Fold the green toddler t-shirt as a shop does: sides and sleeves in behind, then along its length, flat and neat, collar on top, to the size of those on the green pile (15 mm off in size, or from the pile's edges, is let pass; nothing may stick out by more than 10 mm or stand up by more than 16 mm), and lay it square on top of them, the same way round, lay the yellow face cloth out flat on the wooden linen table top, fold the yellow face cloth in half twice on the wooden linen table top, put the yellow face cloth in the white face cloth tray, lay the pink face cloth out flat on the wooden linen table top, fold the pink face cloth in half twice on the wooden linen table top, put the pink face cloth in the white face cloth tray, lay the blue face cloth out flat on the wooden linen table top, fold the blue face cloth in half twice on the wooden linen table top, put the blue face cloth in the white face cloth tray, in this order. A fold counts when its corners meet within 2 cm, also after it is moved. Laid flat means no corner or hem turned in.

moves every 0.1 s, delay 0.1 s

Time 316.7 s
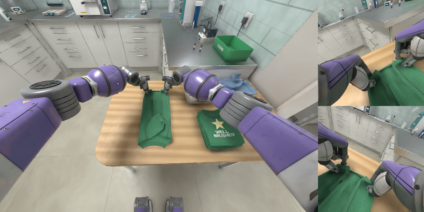C551 R505623379477597490491508599000t516541622i517557624m507545563r490543556e555561295 L475622378524596490497490401000t516460623i516443624m507455563r490457556e425552298 E500552

R500496498 L500496498
R500492498t500509497i501490496 L500492499
R501490499 L500490499t500495498i501507498
R501490499 L501489499t499499500i500503500
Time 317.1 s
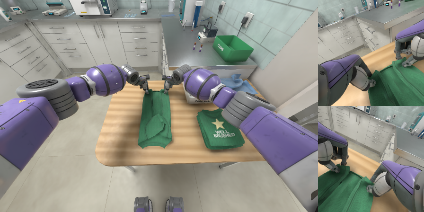C551 R505620378477597490491508599000t516541623i516556624m507545563r490543556e557561295 L475620377524596489497490401000t516460623i516444624m507455562r490457556e424551297 E500552

R500492499 L500492499i500504499m500500501r500500501
L500495500m500500502r500500502
R500498500 Lt500496499i501504499
hold
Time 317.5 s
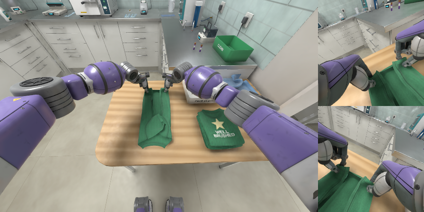C551 R505618378477597490491508599000t516541623i516556624m507545563r490543556e558560295 L475617377524597490497490401000t515461623i516444625m507455564r490457557e422549297 E500552

hold
R500496497 L500497496i500505499m499500501r500501500
R500492494 L500493493
R500489491 L500489491501500500500
R500487490500500501500 L500487490t500495499i501505498
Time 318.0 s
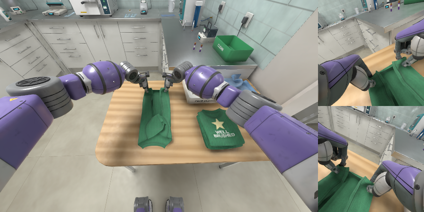C551 R505616376477597490491508599000t516541623i516556624m507545563r490543556e561560295 L475616375524596490497490401000t515461624i516445625m506455565r490458558e419548297 E500552

R501486488 L500485488501500500500
R500485487 L500484486501500500500
R500483485501500500500 L501484484501500500500
R500482484 L501483484501500500500e484489495
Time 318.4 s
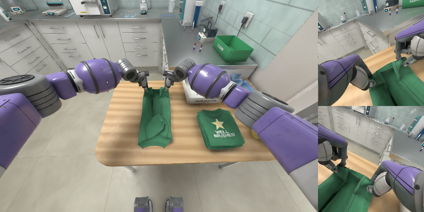C551 R505611372476597490491508599000t516541623i516556624m507545563r490543556e566559293 L475610371524597491497492400000t515461624i516444625m506455565r490458557e414546295 E500552

R500482482502500501500 L500482483502500500500
R500482482502500501500e518495494 L499482482503500500500
R500483481503500500500 L500483481503500500500
R500482481503500500500 L500482481503499500500
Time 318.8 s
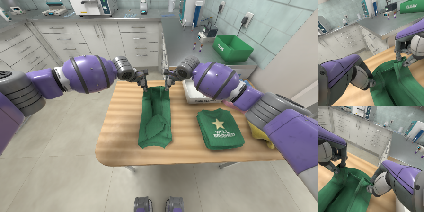C551 R505603365476597493491505600000t516541623i516556624m507545563r490543556e573558291 L475603364524597495497495400000t515461624i516444625m506455565r490458557e407542293 E500552

R500485481503500500500 L500485481503499500500
R500485482503500501500 L500485481503499500500
R500487481503500500500 L501486481503500500500
R500488481503500500500 L501487482503500500500
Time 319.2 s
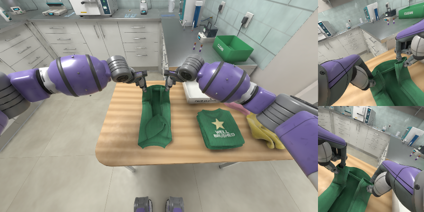C551 R505596358475597498492500600000t516541623i516557624m507545563r490543556e579557288 L475596357524597500499500400000t515461624i516444625m506455565r490458557e401540289 E500552

R500490483503500500500 L500490483503500500500
R500491484503500501500 L500491484503500500500
R500492487 L500493486503500500500
R500494489502499500500 L500494489
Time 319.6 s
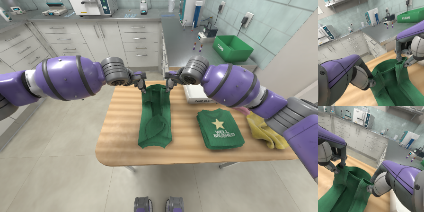C551 R505592351475597503492495600000t516541623i516557624m507545563r490543556e583558285 L475592350524597505499505400000t515461624i516444625m506455565r490458557e397539286 E500552

R500497493 L500497493
Le499496500
R500500500
hold
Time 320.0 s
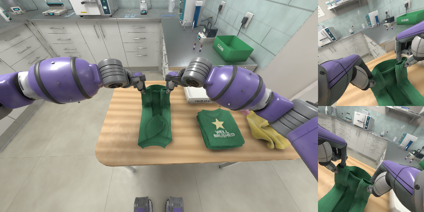C551 R505590348475597505491493599000t516541623i516557624m507545563r490543556e585558284 L476590347524597506499507400000t515461624i516444625m506455565r490458557e396539285 E500552

hold
hold
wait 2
B496500500
B485500500
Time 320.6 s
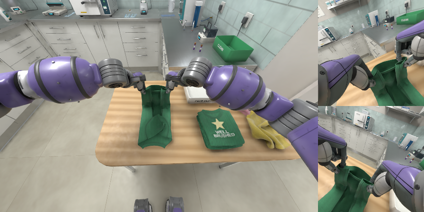C551 R505590348475597504491493599000t516541623i516557624m507545563r490543556e585557284 L476590347524597506499506400000t515461624i516444625m506455565r490458557e396538285 E500552

L500499499501500500500 B468500500
B455500500
B451500500
B458500500
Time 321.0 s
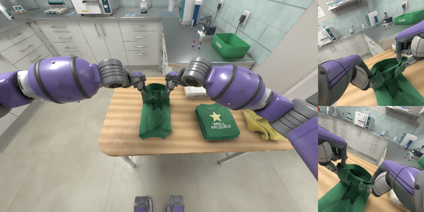C551 R505590348475597505491493599000t516541623i516557624m507545563r490543556e585558285 L476590347524597507499507400000t515461624i516444625m506455565r490458557e396539286 E500552

B474500500
hold
hold
hold
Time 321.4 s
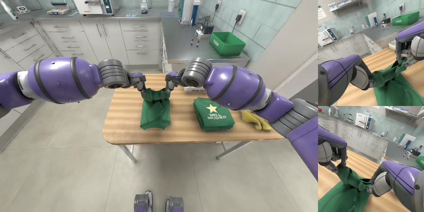C551 R505590348475597505491493599000t516541623i516557624m507545563r490543556e585558285 L476590347524597507499508400000t515461624i516444625m506455565r490458557e396539286 E500552

hold
hold
hold
hold
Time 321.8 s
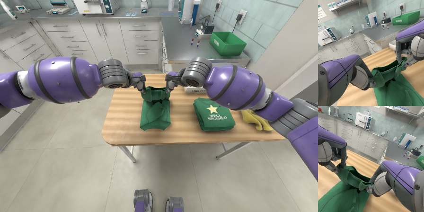C551 R505590348475597505491493599000t516541623i516557624m507545563r490543556e585558284 L476590347524597507499507400000t515461624i516444625m506455565r490458557e396539285 E500552

hold
hold
hold
hold
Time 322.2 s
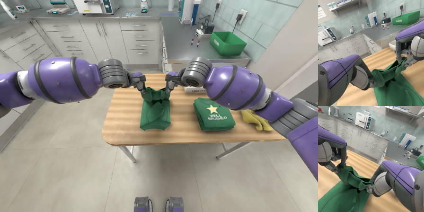C551 R505590348475597504491493599000t516541623i516557624m507545563r490543556e585558284 L476590347524597507499507400000t515461624i516444625m506455565r490458557e396539285 E500552

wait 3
R500500497501500500500 L500500497501500500500
R500500494503500500500 L500500493503500500500
R501501491504501500500 L499501490504500500500
R501502489504501500500 L499502489504500500500
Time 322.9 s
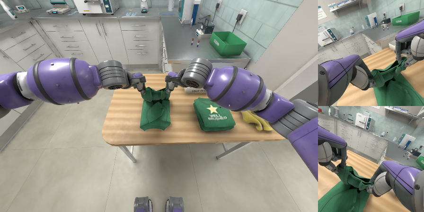C551 R505590347475597506491491599000t516541623i516557624m507545563r490543556e586558283 L476590346524597508499509400000t515461624i516444625m506455565r490458557e395539285 E500552

R501503488505501500500 L499503488505499500500
R500504487505500501500 L500504487505499500500
R500504486506500501500 L500505486506500500500
R500505486506501500500 L500505485506500500500
